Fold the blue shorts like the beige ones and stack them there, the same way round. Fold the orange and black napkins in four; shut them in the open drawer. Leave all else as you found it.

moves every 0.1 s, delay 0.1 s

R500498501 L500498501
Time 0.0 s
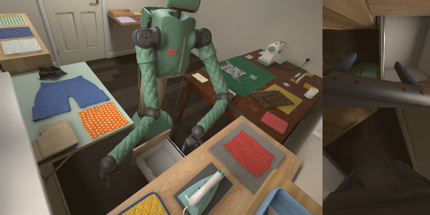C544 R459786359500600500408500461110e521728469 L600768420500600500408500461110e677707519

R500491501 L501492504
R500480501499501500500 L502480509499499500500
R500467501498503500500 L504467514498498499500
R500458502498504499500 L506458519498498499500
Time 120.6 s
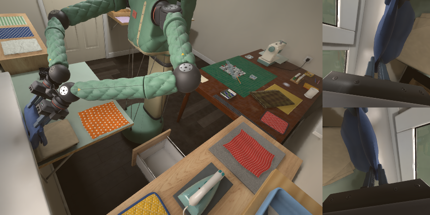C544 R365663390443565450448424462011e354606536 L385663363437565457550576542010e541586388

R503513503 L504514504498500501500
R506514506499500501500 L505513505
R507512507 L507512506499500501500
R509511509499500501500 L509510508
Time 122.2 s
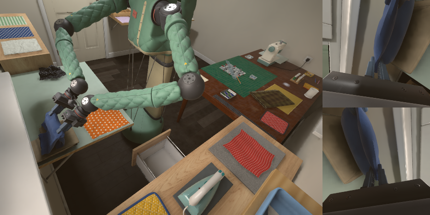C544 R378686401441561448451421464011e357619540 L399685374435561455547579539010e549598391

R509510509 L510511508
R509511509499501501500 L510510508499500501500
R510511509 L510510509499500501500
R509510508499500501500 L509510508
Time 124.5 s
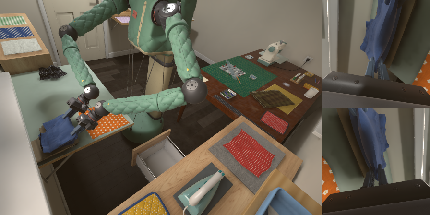C544 R388699408439558446453419466011e360628542 L409699382433558453545581538010e556606395

R507500506 L508500506
R508501507 L508501507
R508502507 L508501507499500500500
R508501507 L508501506e499501500
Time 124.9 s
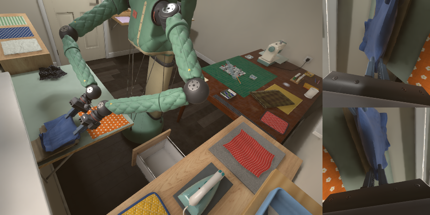C544 R391700410439558446453419466011e360630542 L412700383433558453545581538010e558606395

R507500506 L508500505e499500500
R506500505 L506499504
R505500504 L505500504
L503499503
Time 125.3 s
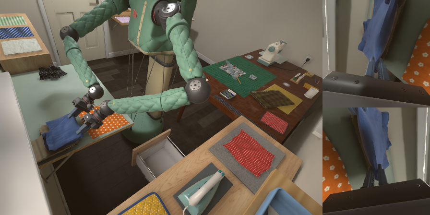C544 R394701412439558446453419466011e361631543 L415701385433558453545581537010e560605395

R501498502
hold
hold
R499497501 L500497501
R497493500 L498493500
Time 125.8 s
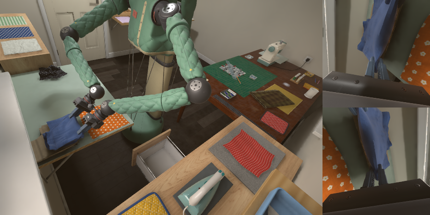C544 R394701413439558446453419466011e361631543 L415701386433558453545581537010e560605395

R495488498 L496488498
R493482496500500500500e499489492 L493482496500500500500
R491479494501500499500 L491479494
R490477493 L490478493501500499500
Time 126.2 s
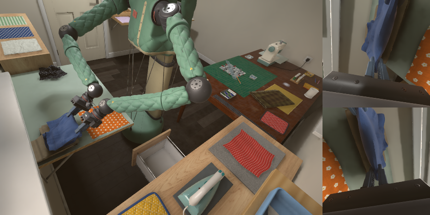C544 R392696411439558446453419466011e360629542 L413696384433558453545581538010e560604395

R489478493 L489478493
R489478494500501500500 L489478494500500499500
R489478494500501499500 L489478494500500499500
R489478493501500499500 L489478493
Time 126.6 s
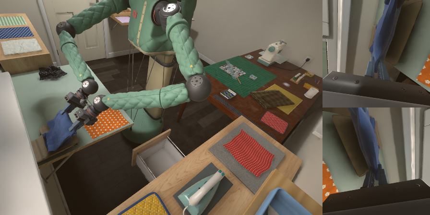C544 R387688407439560448452420465011e357624541 L409688381434560454546580539010e558600394

R489479493e499487493 L490479493501500499500e487490495
R489479493501500499500 L489479493501500499500
R489478492 L489478492501500498500
R489479492501500498500 L489479492
